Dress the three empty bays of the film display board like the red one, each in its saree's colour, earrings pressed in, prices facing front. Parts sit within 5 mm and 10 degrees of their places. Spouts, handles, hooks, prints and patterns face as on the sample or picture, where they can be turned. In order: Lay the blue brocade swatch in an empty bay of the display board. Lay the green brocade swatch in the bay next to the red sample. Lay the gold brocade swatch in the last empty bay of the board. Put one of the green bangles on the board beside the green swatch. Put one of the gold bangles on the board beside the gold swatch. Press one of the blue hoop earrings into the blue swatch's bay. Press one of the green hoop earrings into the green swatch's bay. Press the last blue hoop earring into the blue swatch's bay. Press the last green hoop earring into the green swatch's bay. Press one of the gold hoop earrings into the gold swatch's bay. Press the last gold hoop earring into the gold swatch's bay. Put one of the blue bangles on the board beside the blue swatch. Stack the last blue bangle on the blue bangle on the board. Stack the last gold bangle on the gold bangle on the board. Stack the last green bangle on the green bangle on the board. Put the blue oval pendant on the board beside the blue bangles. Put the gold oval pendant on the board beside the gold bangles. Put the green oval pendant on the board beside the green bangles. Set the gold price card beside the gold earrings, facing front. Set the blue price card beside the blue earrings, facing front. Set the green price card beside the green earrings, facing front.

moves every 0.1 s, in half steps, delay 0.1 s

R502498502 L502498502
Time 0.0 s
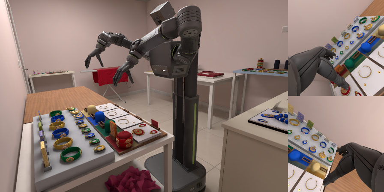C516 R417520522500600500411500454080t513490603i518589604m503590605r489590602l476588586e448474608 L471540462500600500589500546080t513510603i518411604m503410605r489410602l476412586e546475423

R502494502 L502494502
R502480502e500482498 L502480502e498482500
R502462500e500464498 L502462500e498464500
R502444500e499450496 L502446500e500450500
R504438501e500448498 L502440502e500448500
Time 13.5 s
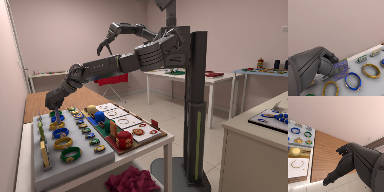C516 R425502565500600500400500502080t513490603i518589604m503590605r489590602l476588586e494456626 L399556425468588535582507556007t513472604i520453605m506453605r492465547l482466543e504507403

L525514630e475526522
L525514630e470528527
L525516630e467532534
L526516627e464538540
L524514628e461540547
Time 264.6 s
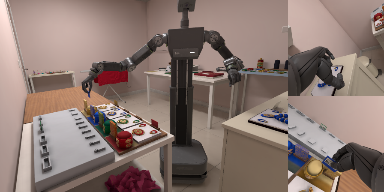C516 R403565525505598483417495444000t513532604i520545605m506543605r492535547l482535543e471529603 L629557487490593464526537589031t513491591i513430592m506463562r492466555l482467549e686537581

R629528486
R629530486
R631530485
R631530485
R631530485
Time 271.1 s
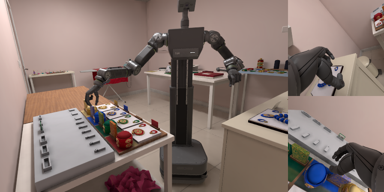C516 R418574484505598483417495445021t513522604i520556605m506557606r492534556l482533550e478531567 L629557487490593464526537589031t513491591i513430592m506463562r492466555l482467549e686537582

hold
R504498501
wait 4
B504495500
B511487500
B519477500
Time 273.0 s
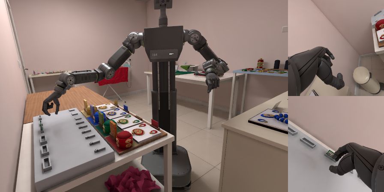C516 R368575450505598483417495444021t513522604i520556605m506557606r492534556l482533550e426531532 L579557453490593464525537589031t513491591i513430592m506463562r492466555l482467549e634537547

B518478500
B510488500
hold
hold
hold
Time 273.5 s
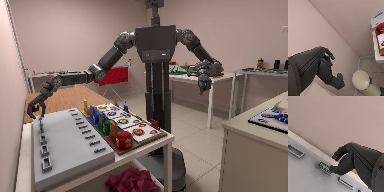C516 R359574444505598483417495444021t513522604i520556605m506557606r492534556l482533550e419531528 L570557447490593464525537589031t513491591i513430592m506463562r492466555l482467549e627537543

hold
hold
hold
hold
hold
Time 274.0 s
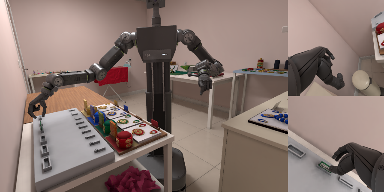C516 R359575444505598483417495444021t513522604i520556605m506557606r492534556l482533550e419531527 L570557447490593464525537589031t513491591i513430592m506463562r492466555l482467549e627538543

hold
hold
hold
R504534497t500502500i500499500m499496499
R506564497t500504500i500496500m499494499
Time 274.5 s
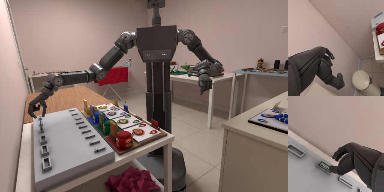C516 R359574444505598483417495444021t513522604i520556605m506556606r492534556l482533550e419531527 L571557448490593464525537589031t513491591i513430592m506463562r492466555l482467549e627537543

R508564497t500504500
R506540499t500504500i500496500m500495500
R502516502t500503500i500496500m500496500
Rt500503500i500496500m500496500
Rt500504500i500496500m500496500
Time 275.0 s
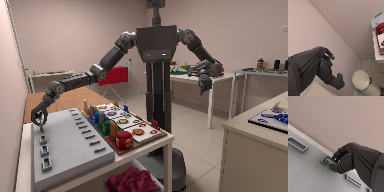C516 R360585444505598483417495444009t513528604i520550605m505548605r492534556l482533550e421531524 L571557447490593464525537589031t513491591i513430592m506463562r492466555l482467549e627537543

Rt500504500i500496500m500496500
Rt500504500i500496500m500496500
Rt500504500i500495500m500501500
Rt500504500
Rt500503499i499499499m500497499r500500499
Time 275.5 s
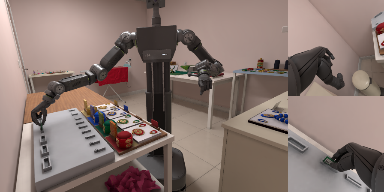C516 R360585444505598483417495444001t513532605i521545606m505546606r492534556l482533550e421531524 L571557448490593464525537589031t513491591i513430592m506463562r492466555l482467549e627537543

Rt501507497i498497498m500494498r500500498l500500499
Rt501511495i498494497m500493497r500500497l501500498
hold
Rr500500498l501500498
Rr500500498l500500498
R502496502r500500498
R502490502r500500498l500500498
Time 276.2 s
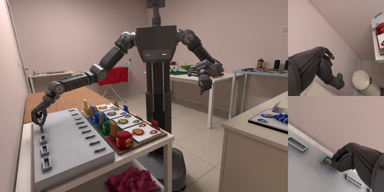C516 R360585444505598483417495444000t513533604i520545605m506545605r492534552l482533547e421531524 L570557448490593464525537589031t513491591i513430592m506463562r492466555l482467549e627537543

R502480502
R503462504r500500498l500501498
R503444504
R500418502
R500400502r500501498l500501499
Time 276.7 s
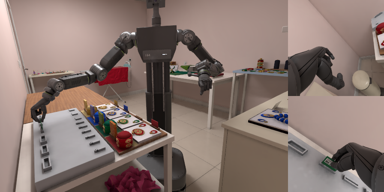C516 R360578444505598483417495444000t513533604i520545605m506545605r492534549l482534544e420531527 L571557448490593464525537589031t513491591i513430592m506463562r492466555l482467549e627537543

R500422502
R503458504
hold
Rr499501499l500500499
hold
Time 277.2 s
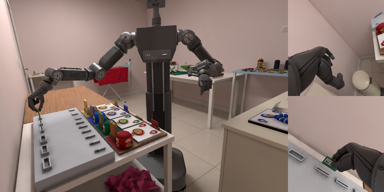C516 R360566444505598483417495444000t513533604i520545605m506545605r492535547l482535543e418530528 L571557448490593464525537589031t513491591i513430592m506463562r492466555l482467549e627537543

B499501500
R500498502 B496505500
B489513500
B481523500
B474531500
